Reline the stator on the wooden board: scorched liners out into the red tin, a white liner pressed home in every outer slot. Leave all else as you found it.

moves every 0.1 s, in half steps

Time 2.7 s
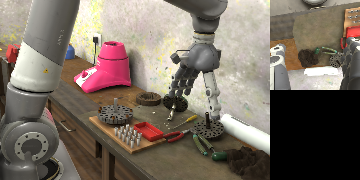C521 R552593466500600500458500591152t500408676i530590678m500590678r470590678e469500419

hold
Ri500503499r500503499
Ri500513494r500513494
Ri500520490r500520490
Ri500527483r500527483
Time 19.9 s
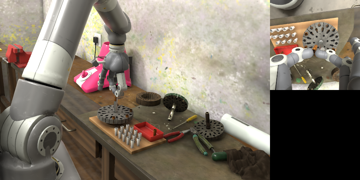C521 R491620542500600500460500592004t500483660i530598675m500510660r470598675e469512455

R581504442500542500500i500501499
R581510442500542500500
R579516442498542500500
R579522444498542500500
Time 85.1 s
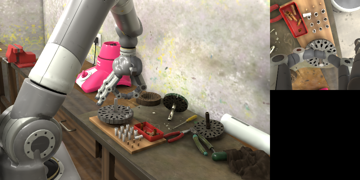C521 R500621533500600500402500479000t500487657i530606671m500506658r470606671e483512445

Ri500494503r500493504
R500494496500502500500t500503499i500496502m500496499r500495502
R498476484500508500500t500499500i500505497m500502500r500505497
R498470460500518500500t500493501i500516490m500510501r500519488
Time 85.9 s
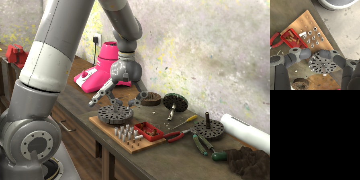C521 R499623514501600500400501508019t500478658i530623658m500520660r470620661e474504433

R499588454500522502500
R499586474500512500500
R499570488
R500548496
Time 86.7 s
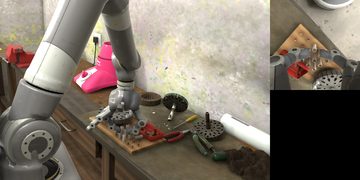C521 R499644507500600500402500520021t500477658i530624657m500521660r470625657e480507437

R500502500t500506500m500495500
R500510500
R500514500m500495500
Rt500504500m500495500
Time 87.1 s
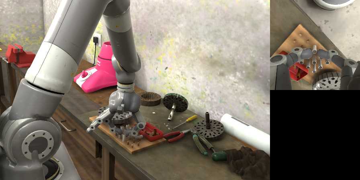C521 R499646507500600500402500520010t500482658i530624657m500516660r470625657e481508438

Rt500503500m500495500
Rt500503500m500495500
Rt500504500m500495500
Rt500500499m500498499
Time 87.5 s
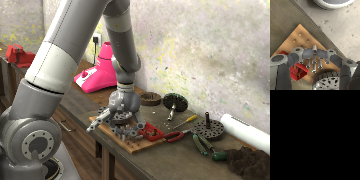C521 R499646507500600500402500520005t500484659i530624657m500512661r470625657e481508438

R500492500t500502498i500496504m500495497r500497502
R500468500t500504496i500493506m500492495r500493506
R500436502i500493506r500493506
R500410504500504500500t500506497i500492506m500492496r500492506
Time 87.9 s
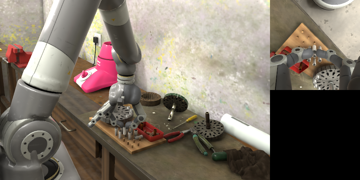C521 R499636508500600501402500520005t500483658i530618663m500512660r470618663e477506435

R499406514500518500500i500492506r500492506
R500426538498548500500i500492506r500492506
R498454564498574502500i500492505r500492505
R500476576498586502500i500492505r500492505
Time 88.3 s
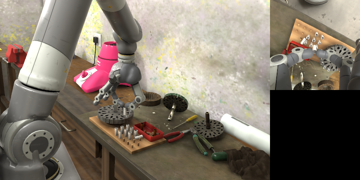C521 R499622518500600500419500558005t500484658i530608670m500512661r470608670e473504434

R497484575500590500500i500492505r500494504
R497490575500592500500i500492504r500493504
R498496577500592500500r500496502
R498502579500592500500
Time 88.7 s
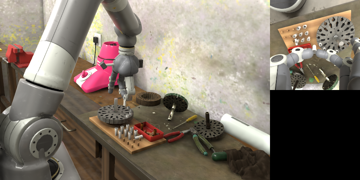C521 R498620534500600499476501597005t500484658i530599674m500512661r470601674e475509446

R498504577502592500500i500496502r500498501
R497508575502590498500
R499512574502590498500i500496502r500497501
R498518577502590500500
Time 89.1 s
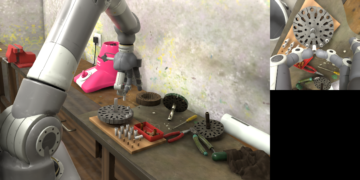C521 R498622551500600499544501590005t500484658i530595676m500512661r470598675e475517460

R497526573502586500500
R498534562502576500500r500497501
R499540550502562500500
R501544530502538500500
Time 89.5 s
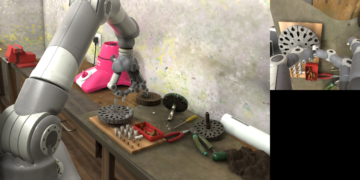C521 R497630564500600499584501555005t500484658i530595677m500512661r470595676e473527473

R499540514502516500500
R500524502502506500500
R500510500
hold
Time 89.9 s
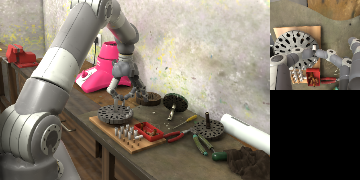C521 R497635565500600500586500551005t500484658i530595677m500512661r470595676e474530476

hold
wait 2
R502500500
R502502500
R500506500
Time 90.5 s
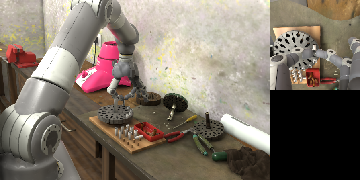C521 R497635565500600500586500551005t500484658i530595677m500512661r470595676e474530476

R500510500
R500512500
R500512500
R500510500
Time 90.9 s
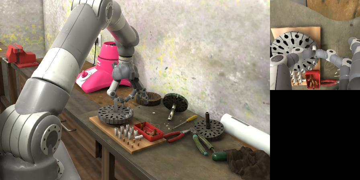C521 R497638565500600500586500551005t500484658i530595677m500512661r470595676e474531477

R500510500
R500510500
R500512500
R500512500
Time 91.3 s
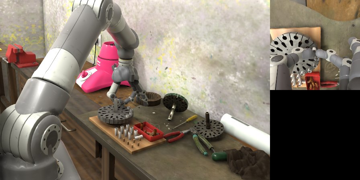C521 R497640566500600500586500551005t500484658i530595677m500512661r470595676e474532478

R500510500
R500510500
R500512498
R500516500
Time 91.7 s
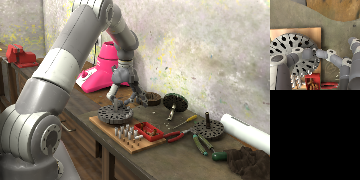C521 R497642565500600500586500551005t500484658i530595677m500512660r470595676e474533478

R500518500
R500500500
hold
hold
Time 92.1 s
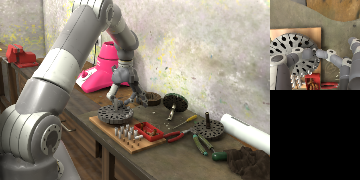C521 R497641566500600500586500551005t500484658i530595677m500512660r470595676e474533478

hold
R502502500
hold
Rt500504498m500493497
R502500500t500502499m500497499
Rt500499500m500501500
R502498500t500498500m500502500
R502492500t500496500m500504500
R500468498t500495500m500505500
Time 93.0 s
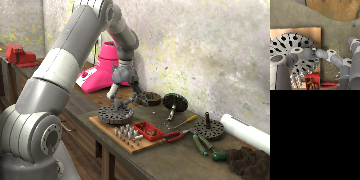C521 R497641566500600500586500551009t500482658i530595677m500514660r470595676e474532478

R500444496500502500500t500495500i500514493m500507500r500513493
R504436480500526500500i500517491r500517491
R510442459500556500500i500517490r500517490
R514458440500576500500i500513491r500515489
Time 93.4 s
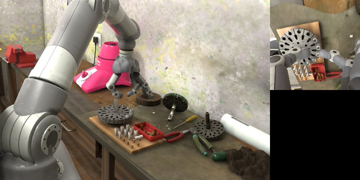C521 R498628561500600501595500532019t500477658i530610668m500520660r470610668e472525472

R515476430500588500500i500511491r500513490
R517492428498592500500i500510492
R519498428498594500500i500507494r500505496
R519504428498594500500r500502498
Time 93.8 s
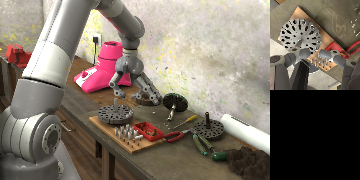C521 R502625545500600500593500463020t500477658i530624658m500521660r470623658e466516462

R517508428500594500500i500501499r500502499
R517512430500594500500i500502498
R517518430500592500500i500503497
R519526430498590500500
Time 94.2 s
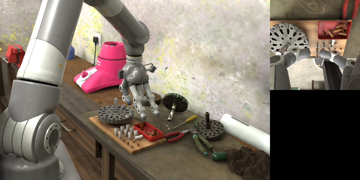C521 R506628530500600501546501411021t500477658i530623659m500521660r470625657e462510455

R517534432498588500500
R514544442500576500500
R511554453500560500500
R509554471498538500500
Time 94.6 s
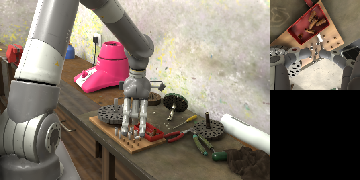C521 R510638517500600501489501401021t500477658i530622659m500521660r470625657e461509454

R505548487498518500500
R502528496
R500508498
hold
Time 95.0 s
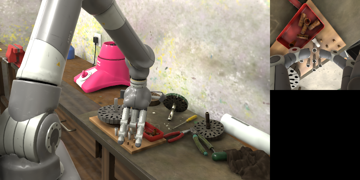C521 R510644515500600500481500402021t500477658i530622659m500521660r470625657e462511457

hold
R500506500500500500500t500504500i500502498m500496500
R500512500t500505500m500495500
Rt500505500m500495500
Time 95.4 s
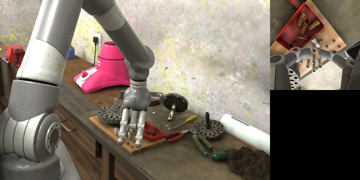C521 R510646515500600500481500402015t500479658i530621660m500518660r470625657e462512458

R500502500t500504500i500503497m500495500
Rt500504500m500495500
Rm500495500
Rt500504499m500495500
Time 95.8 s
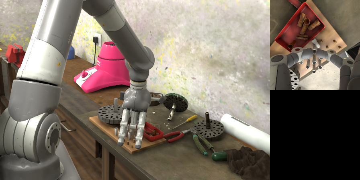C521 R510646515500600500481500402006t500483659i530621661m500513661r470625657e462512458

R500496500t500500499m500498499
R500474500t500502498i500502498m500496497r500497503
R496450502500502500500t500502497i500499501m500495496r500493506
R479436516500510500500t500505497i500496503m500493496r500493506
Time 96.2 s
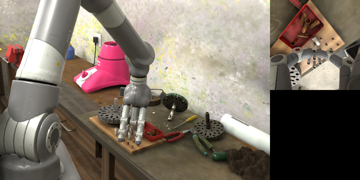C521 R510640515500600500480500402005t500483658i530619662m500511660r470622659e461510455

R459436534500518500500i500495504r500492506
R441454550500528500500t500506497i500494505m500492496r500492506
R432476559500534500500i500492506r500492506
R434496559498532500500i500494504r500492505
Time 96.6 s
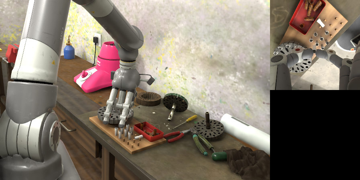C521 R498630525500600501461501408005t500483658i530612667m500511660r470612667e454508454

R441508552500528500500r500492505
R457518534500520500500i500499501r500493504
R476524519500510500500r500493504
R491520509
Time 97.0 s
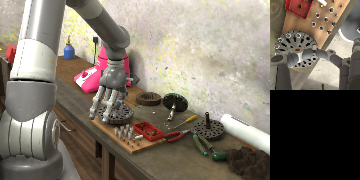C521 R488634533501600499447500415005t500484658i530607671m500511660r470603672e449511459

R498510502r500495503
R500502498502500502500
hold
R502500500500500500500
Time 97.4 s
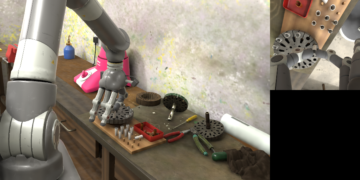C521 R488635533500600500447500415005t500484658i530608670m500511660r470599675e450512460

hold
R500500500
R500500500
R500502500
R500506500
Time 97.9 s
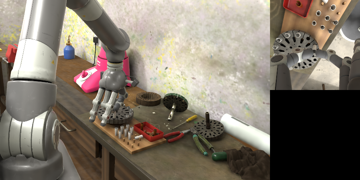C521 R488635534500600500447500415005t500484658i530608670m500511660r470598675e450512460

R500510500
R500512500
R500512500e493504509
R500510498e491506509
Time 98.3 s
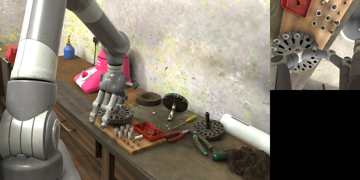C521 R488638534500600500447500415005t500484658i530608670m500511660r470598675e449513462

R500510498e493504507
R500510500e495504507
R500512500e497504506
R500512500e497506506
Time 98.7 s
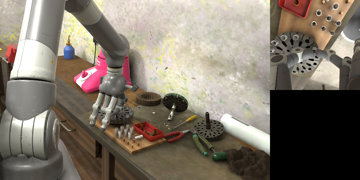C521 R488640534500600500447500415005t500484658i530608670m500511660r470598675e448514463

R500510500e495506507
R500510500e495504507
R500512498e495504509
R500516498e495506511
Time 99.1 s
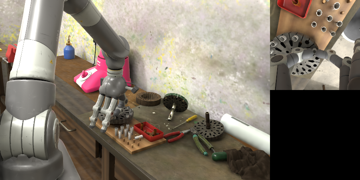C521 R488642533500600500447500415005t500484658i530608670m500512660r470598675e447515465

R500518500e495508511
R500500500
hold
hold
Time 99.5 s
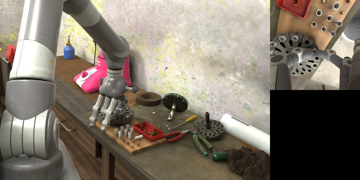C521 R488642534500600500447500415005t500484658i530608670m500512660r470598675e446515465

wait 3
R500500500t500505498
Rt500502499m500496499
R500496500t500499500m500501500
R502492498t500498500m500502500
R509478487500502500500t500497500m500504500
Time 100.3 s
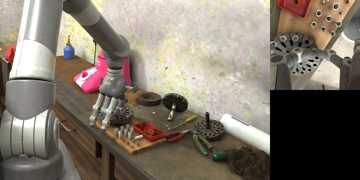C521 R488640533500600500447500415007t500483658i530608670m500513660r470598675e446515464

R521466470500504500500t500493500i500505496m500508500r500509495
R541474444500508500500t500495500i500509494r500515491
R557494422500510500500i500510493r500519488
R558512420500510500500i500511491r500516488
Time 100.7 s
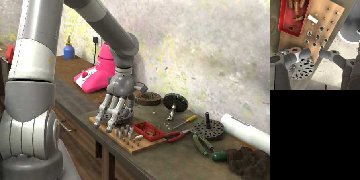C521 R498637520500600500442500419019t500478658i530618663m500520660r470615665e449510457

R551526429500510500500i500508493r500508493
R534536454i500505496r500505496
R516538476498504500500r500508493
R505524491i500505496
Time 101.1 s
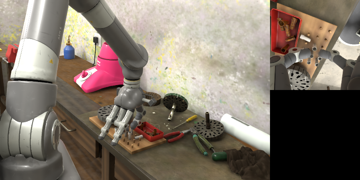C521 R504644511500600500438500422019t500477658i530623659m500520660r470622660e453510457

R502508498r500505496
hold
hold
R500506500t500504500m500496500
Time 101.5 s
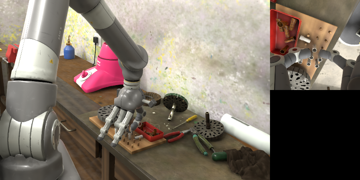C521 R504645511500600500438500422019t500477658i530623659m500520660r470625657e453510457

R500510500t500505500m500495500
R500508500t500505500m500495500
Rt500504500m500495500
Rt500503500m500495500
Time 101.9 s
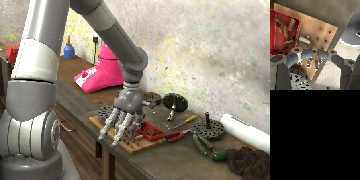C521 R504646511500600500438500422008t500483658i530623659m500514660r470625657e453511458

Rt500503500m500495500
Rt500504500m500495500
R500496500t500500499m500499499
R500476500t500501498i500501499m500496497r500498502
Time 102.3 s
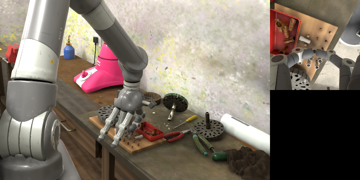C521 R504645511500600500438500422004t500484658i530623659m500512660r470625657e453511458

R498452504500498500500t500503497i500497503m500494496r500494505
R492436521500484500500t500504497i500493506m500493496r500493506
R484438542500470500500i500491507r500492506
R476456563500458500500t500505497i500491507m500492496r500492506
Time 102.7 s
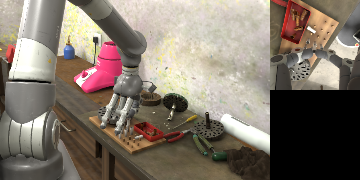C521 R502632517500600500451500413004t500483658i530615665m500511660r470616664e451508453

R473478575500448500500i500493505r500492506
R473496575500448500500i500494504r500492505
R476506565500456500500r500492505
R482516544500470500500i500496502r500492505
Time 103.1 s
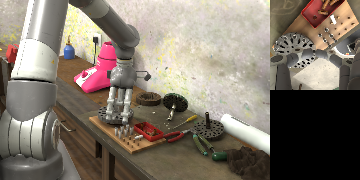C521 R496632533500600500485500401004t500483658i530608670m500511660r470607670e451511459

R490522525500482500500i500496502r500492505
R497518512502492500500i500495503r500493504
R500510502i500494503
hold
